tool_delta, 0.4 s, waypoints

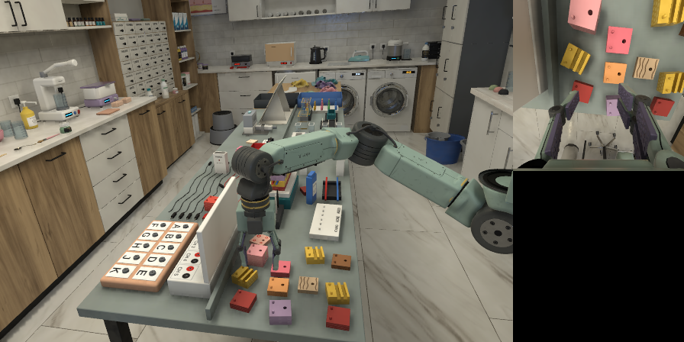R -24 521 684, 1 100 0, 100 -1 -10, 62. Base. Camera 631, -2 39 92, 100 6 0

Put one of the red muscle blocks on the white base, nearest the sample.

R466458524501501536500 B500500500
